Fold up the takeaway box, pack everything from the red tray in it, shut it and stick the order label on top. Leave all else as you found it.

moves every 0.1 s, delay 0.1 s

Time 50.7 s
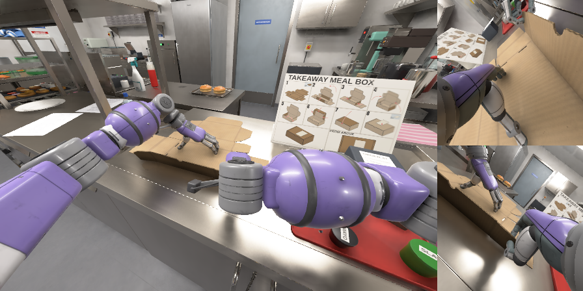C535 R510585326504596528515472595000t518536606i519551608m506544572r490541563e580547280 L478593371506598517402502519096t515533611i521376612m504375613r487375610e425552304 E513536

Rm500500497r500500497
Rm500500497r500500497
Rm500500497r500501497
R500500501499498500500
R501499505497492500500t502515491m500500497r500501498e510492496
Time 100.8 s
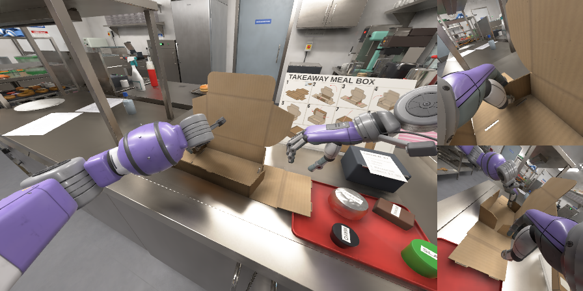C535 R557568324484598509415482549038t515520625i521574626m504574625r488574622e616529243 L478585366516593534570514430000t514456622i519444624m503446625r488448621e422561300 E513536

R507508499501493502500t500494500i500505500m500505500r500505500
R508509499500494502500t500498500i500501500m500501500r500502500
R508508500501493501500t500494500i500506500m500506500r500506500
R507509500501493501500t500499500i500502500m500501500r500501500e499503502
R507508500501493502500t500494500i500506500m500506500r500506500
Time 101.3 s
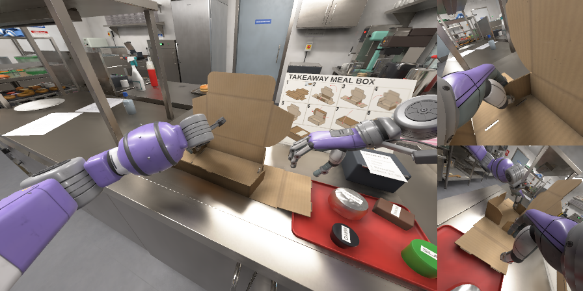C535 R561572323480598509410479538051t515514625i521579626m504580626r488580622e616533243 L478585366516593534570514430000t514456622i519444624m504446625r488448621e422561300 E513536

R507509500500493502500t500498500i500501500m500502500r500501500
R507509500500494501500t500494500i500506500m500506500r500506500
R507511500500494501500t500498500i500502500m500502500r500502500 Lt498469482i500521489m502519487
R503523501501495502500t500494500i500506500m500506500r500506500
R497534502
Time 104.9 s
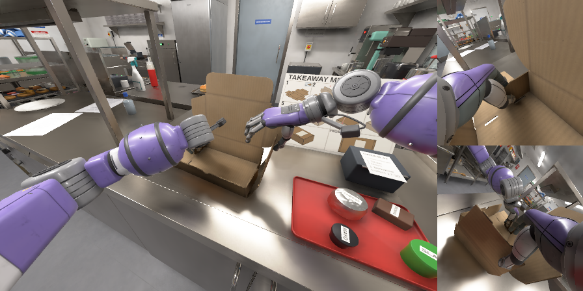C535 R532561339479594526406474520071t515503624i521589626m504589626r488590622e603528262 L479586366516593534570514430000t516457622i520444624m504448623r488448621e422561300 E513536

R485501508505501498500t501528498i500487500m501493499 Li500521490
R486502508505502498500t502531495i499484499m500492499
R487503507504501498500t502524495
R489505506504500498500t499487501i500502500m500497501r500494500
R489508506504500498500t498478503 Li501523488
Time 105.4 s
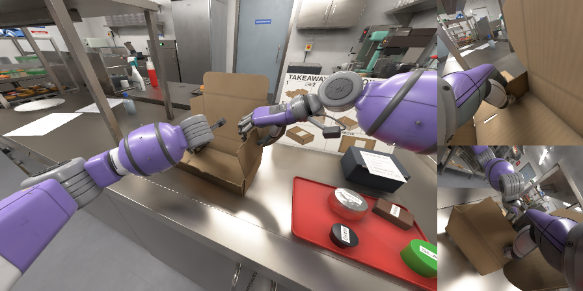C535 R526562343484593533405476521029t517532622i520573625m504580624r488585622e600526265 L479586366516593534570514430000t516456622i519443624m504449623r488448621e422561300 E513536

R489510505504500497500t497480502i501502500m500497500r500493500
R490512505504499496500t498491501m500497500e494496505
R491516505504499495500t499497500i500497500
R492518505504499494500t501506500m500499500r500495500
R495518504503499494500t501512500i500497500
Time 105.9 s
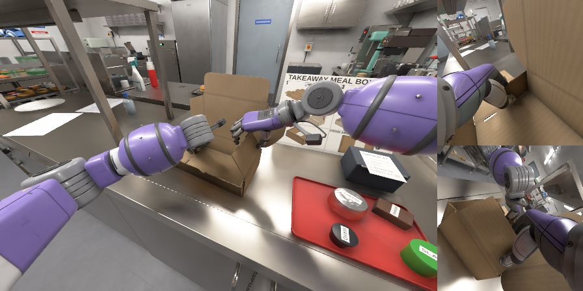C535 R521566345489591539404481518054t514507624i521576625m504577625r488577622e597525268 L478586366516593534570514430000t516457622i519443624m504449623r488448621e422561300 E513536

R497514503t502512500r500498500
R499511502t502513499i500496499m500499499r500498500
Rt502514499m500498499
Rt502516499i500495499m500497500
Rt503517499i500494499m500497500
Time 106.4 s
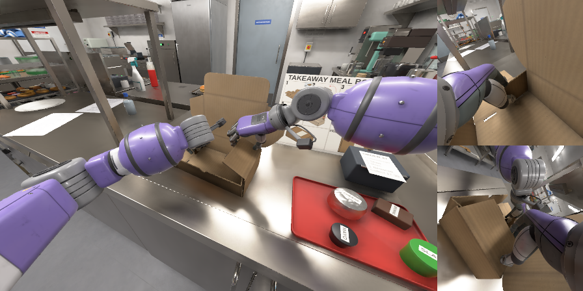C535 R520569346495591542403487518050t513510624i521575625m504576625r488572622e595523270 L478586366516593534570514430000t516457622i519443624m504449623r488448621e422561300 E513536

Rt503518498i500493499
Rt503519498i500492499m500496499r500499500
Rt503521498
Rt503522498i500491499m500495499
R499509502500499502500t503523497
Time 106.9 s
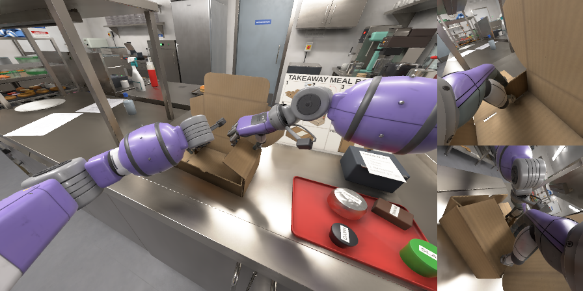C535 R520569346496591542403487518049t513510624i521574625m504575625r488571622e595523270 L478586366516593534570514430000t516457622i519443624m504449623r488448621e422561300 E513536

Rt503525497i500490498m500495499
Rt503526496i500489498m500495499r500499500
Rt503528496m500494499
Rt503529495i499489498
Rt504530495i499488498m500494499r500496499
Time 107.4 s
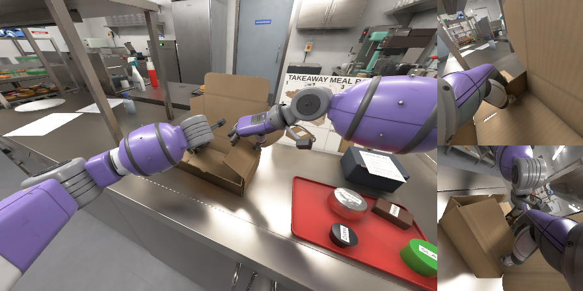C535 R520569346496591542403488519047t513511624i521572625m504573625r488570622e595523270 L478586366516593534570514430000t516457622i519443624m504449623r488448621e422561300 E513536

R499508502499499503500t504528496i500490498m500496499r500497499
R497506502499499506500t503517499i500499500m500503500r500505500
R496505501499500508500t503503501i500510501m500511501r500509501
R495503500499500509500t504495501i500515501m500514501r500514500
R494503500499500509500t505494500i500514500r500512500
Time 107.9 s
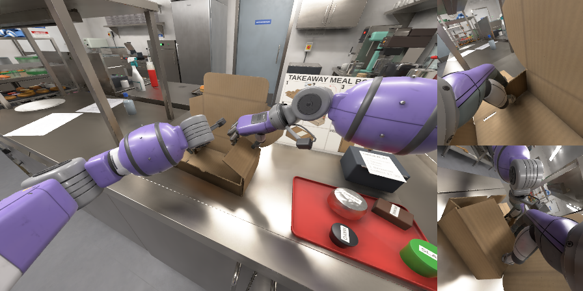C535 R520568346493591542403484519047t510513624i521574625m504576625r488574622e596524269 L478586366516593534570514430000t517457623i519443624m504449622r488448621e422561300 E513536

R495502499499500508500t507496500i500507500
R497503498499501506500t509499500i500501500 Lt495468481m502516489
R497504498498501506500t510502501
R498504498498501505500t511504501
R498505499t512505501
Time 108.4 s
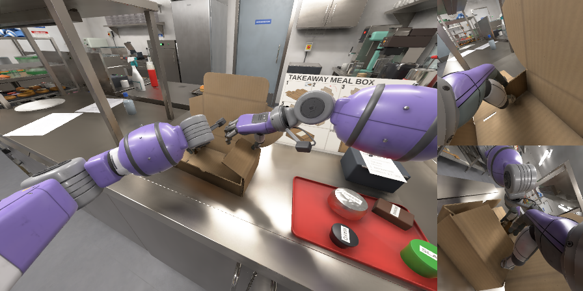C535 R517567346485590541406474521067t509503624i521586626m504586626r488586622e597527268 L478586366516593534570514430000t516457622i519443624m504449622r488448621e422561300 E513536

Rt513507501
Rt513508501
Rt514509501
R500505498500499505500t507508501i500497500m500497500r500498500
R503504498502496512500t504506501
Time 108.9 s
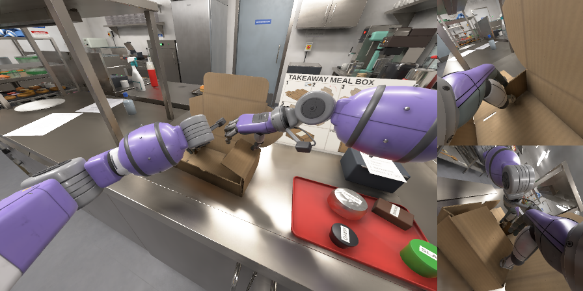C535 R517567346484590541406473521067t512504624i521585626m504586626r488586622e597527268 L478586366516593534570514430000t516457622i519443624m504449622r488448621e422561300 E513536

R507503498504494517500t502506500i500496500m500496500r500496500
R509503499505493519500t502505500
R509504501505494516500t502505500i500496500m500496500r500495500
R506506502503496511500t502505501
R504507502501497506500t501505501i500495500m500495500r500495500
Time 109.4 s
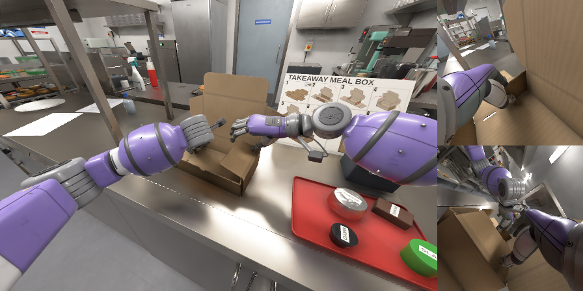C535 R520565345460580544413451511056t514510624i521580626m504581626r488581622e602543263 L478586366516593534570514430000t516457622i519443624m504449622r488448621e422561300 E513536

R502507502t500505500e500507498
R501508502t500504500i500495500m500495500r500495500
R501507501t501504500
R502507501t501504500i500495499m500495499r500495500
R502507501t501504501i500496500m500496500
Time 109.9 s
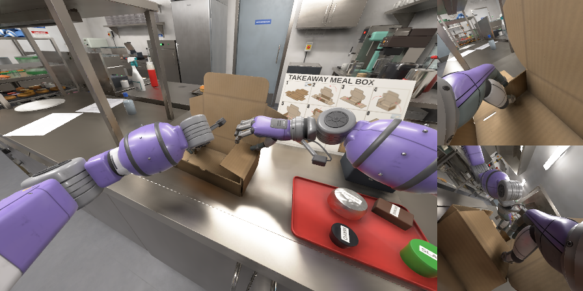C535 R521566345456578544415448508041t514518624i521574626m504574626r488574622e602546262 L478586366516593534570514430000t516457622i519443624m504449622r488448621e422561300 E513536

R502507501t501503500i500495500m500495500r500495500
R501507501500500501500t501503500
R500506501499501498500t502504500i500497500m500497500
R498505502496504492500
R496504503493507486500t502502501m500498500r500499500
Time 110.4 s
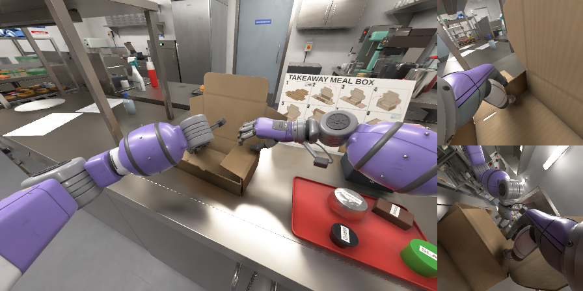C535 R523567345456578545415447508028t513525624i521568625m504568625r488568622e603546262 L478586366516593534570514430000t516457622i519443624m504449622r488448621e422561300 E513536

R495503503492508484500t502502500i500496499m500498499
R496503503492509484500t502509498i500492498m500496499r500498500e490456511
R497503503492509484500t503514496i500490497m500495498
R497502502492509484500t503511497i500494499
R499502501492509484500t501501500i500501500m500501500r500501500
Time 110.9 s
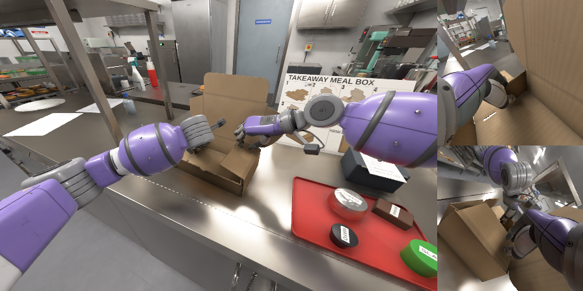C535 R522569346485591538407474526011t515535622i521559624m504563624r488566622e599527267 L478586366516593534570514430000t516457622i519443624m504449622r488448621e422561300 E513536

R501501500492509484500t500489503i500509502m500506501r500503500
R502502500491509484500t499486504i500510502m500507502r500503500
R502502499492508486500t499488502i501511502m500506501r500504500
R503503499494506490500t500492501i501511502m500504501r500504500
R504503499496504494500t500496500i501511501m500503500
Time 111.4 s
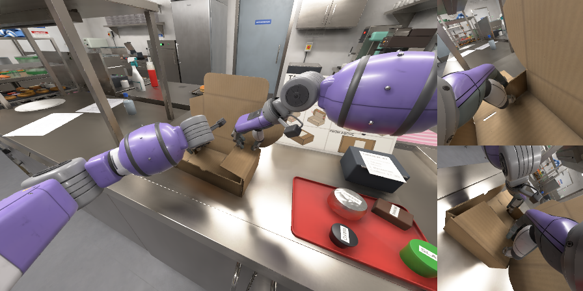C535 R523569345515596524409503542025t515527624i521565624m504568625r488569622e589513272 L478586366516593534570514430000t516457622i519443624m504449622r488448621e422561300 E513536

R504504499t500495500i500513501m500504500r500504500
R504504499498501500500i500511501
R504504498499501501500t500495500i500513501m500505500r500504500
R504504499499501501500i500512501r500503500
R504504499t500495500i501514500m500505500r500505500e502499498
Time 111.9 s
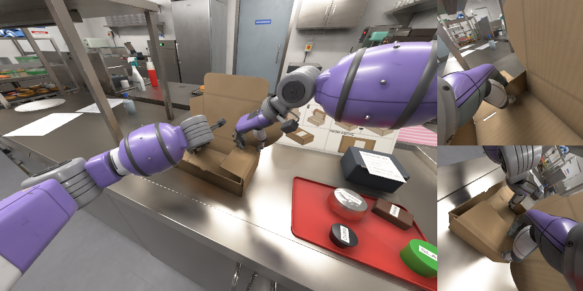C535 R525569344519596520411509546040t515519624i521575625m504574625r488575622e588511272 L478586366516593534570514430000t516457622i519443624m504449622r488448621e422561300 E513536

R503504499499500501500e502499498
R503504499499501501500t500495500i501514500m500505500r500505500
R504505499499501502500
R505508498500501504500t500495500i501515500m500505500r500505500
R506515497500501506500t500497500i500511499m500502500r500502500
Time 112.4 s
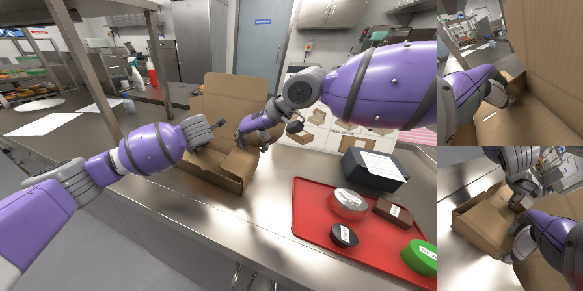C535 R527568343517597519412507547054t515513624i521583625m504581625r488582622e590510270 L478586366516593534570514430000t516457622i519443624m504449622r488448621e422561300 E513536

R507523497499501505500i500509499
R506524498499501503500
R504520499i501504500
R502516500498500499500i502501501
Ri502499501
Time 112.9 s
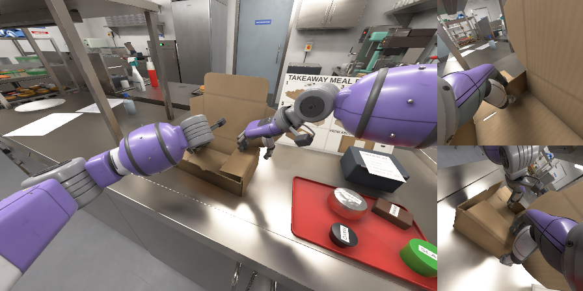C535 R529573342508597521413497549062t515510624i520591624m504584625r488584622e595516268 L478586366516593534570514430000t517457622i519443624m504449622r488448621e422561300 E513536

Ri502498502m501500501
R501510500i502496502
R500499501i502495502
R499490501i502494501
R500484500i502493500e495487500
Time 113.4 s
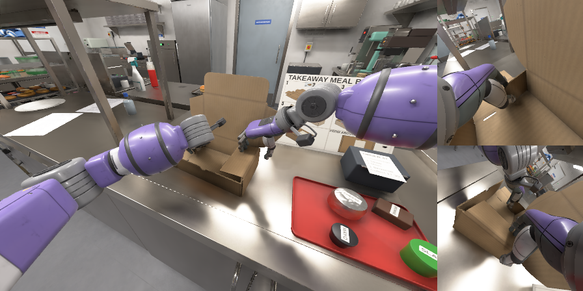C535 R529572342507598520413497549062t515510624i521590626m504584626r488584622e596516267 L478586366516593534570514430000t517457622i519443624m504449622r488448621e422561300 E513536

R502484499i501494500
R502491499
Ri500498500
Ri499500499
R500500501 Lt495467480m502515490
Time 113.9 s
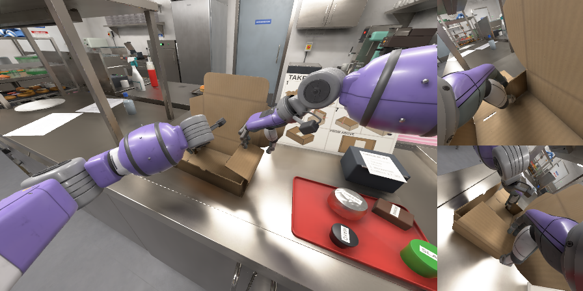C535 R529567341510598519413499549057t515510624i522581626m504584626r488584622e595512267 L478586366516593534570514430000t516457622i519443624m504449622r488448621e422561300 E513536

Ri499502499
hold
Ri500502500
R498505501i500502500
R495512503
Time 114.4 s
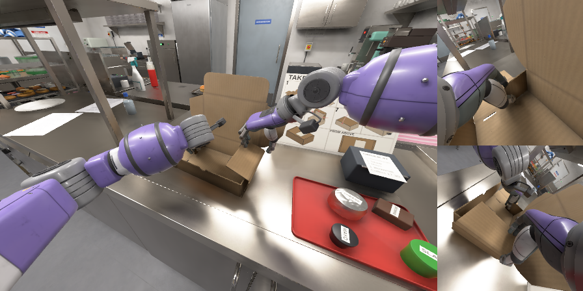C535 R529566341510598519413499549058t515510624i521582625m504584626r488584622e595512267 L478586366516593534570514430000t516457622i519443624m504449622r488448621e422561300 E513536

R495518503i500502501
R498520502i500502501
R502522500
R504522498
R504517498
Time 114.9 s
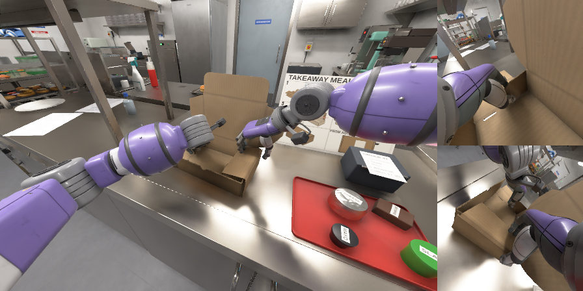C535 R528574342510598519413499549060t515510624i521586626m504584626r488584622e594516269 L478586366516593534570514430000t516457622i519443624m504449622r488448621e422561300 E513536

R502510499i500498500
hold
Rm499500499
Ri500498500
R500504499498501500500t501501500i500500499m500499500r500495500
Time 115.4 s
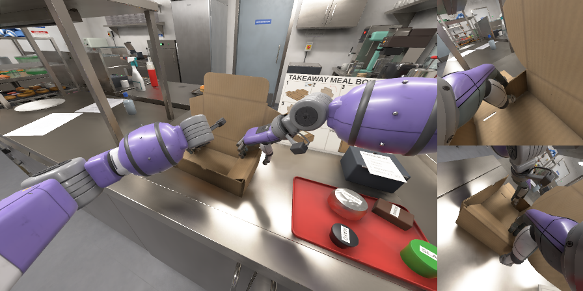C535 R529578341510598519413499549059t515510624i521585626m504583625r488584622e595518269 L478586366516593534570514430000t516457622i519443624m504449622r488448621e422561300 E513536

R500510496497501501500t501508500i500496500m500497500e500500500
R501516491495502502500i500497500
R503518487493501504500t500507500i500496501m500497500r500497500
R504516487493501504500t500505499i500495500m500496500r500497500
R503508493t500504500r500496500
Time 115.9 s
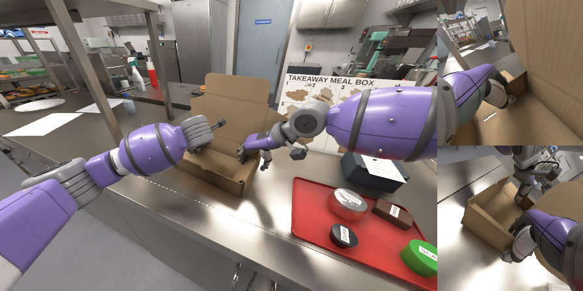C535 R529584338507599512414500550050t516517624i520583625m504581625r488579622e596520268 L479586366516593534570514430000t516457622i519443624m504449623r488448621e422561300 E513536

Rt500504500i501495500m500496500r500498499
R501500500499500500500t500504500i501495500m500496500r500498499
R501500500t500504499i500495499m500495499
R501499499t500504499i500494499
Rm500495500
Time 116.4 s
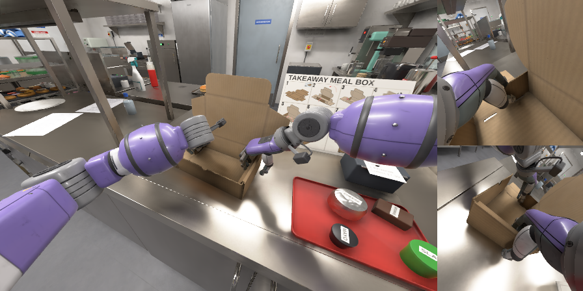C535 R529586336504600509414500551038t516524624i521578625m504577625r488575621e597522268 L479586366516593534570513430000t516457622i519444624m504449623r488448621e422561300 E513536

R501499500t500502500i500496500
R501499500499500500500t500502500i500496500 Li500521489
Ri500496500m500497499
R501499500t500502500i500495500m500496499
Rt500502500 Li499520490m502517489
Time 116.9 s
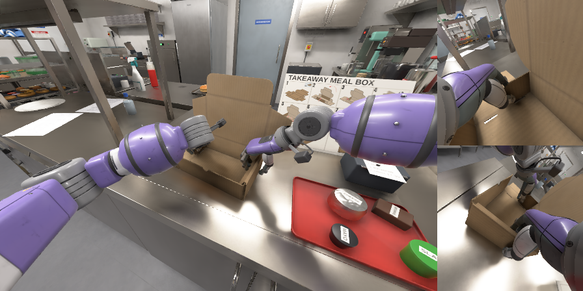C535 R530585336505600508414500551031t516527623i521574625m504573625r488575621e597521267 L479586366516593534570513429000t516457622i521444624m504448623r488448621e422561300 E513536

Rt500502500m500496500
Rt500502500i500496499
Rt500503500i500495499m501496500 Li500521490
Rt500504499i500495499m501496499
R499501501t500505499i500495499m500496499
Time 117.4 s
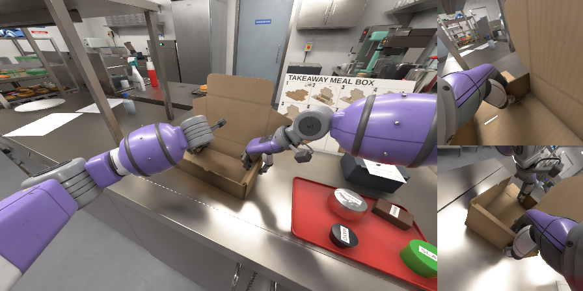C535 R530585336505600508414500551027t516529623i521571625m504570625r488575621e597521267 L479587366516593534570513429000t515456622i519444624m504447623r488448621e422561300 E513536

R498503502t500507498i500494499m500496499r500499500 Li498519490m502518488
R497504502t500508498m500496499
Rt500510497
R498503501t501512497i500496499r500499500
Rt501513496i500496499m500497499
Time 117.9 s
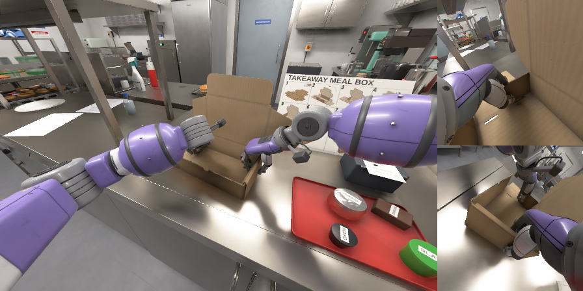C535 R529586336505600508414500551021t516531623i521567625m504566625r488574621e596522268 L479587366516593534570513430000t515456622i521444624m504447623r488448621e422561300 E513536

Ri500495499r500499500
Rt501512496i500494499m500496499r500498500 Lt496468481i499521490
Rt502512496
Rt502513496i499494498m500496499r500498500
Rt502513496i499493498m500496499r500498500
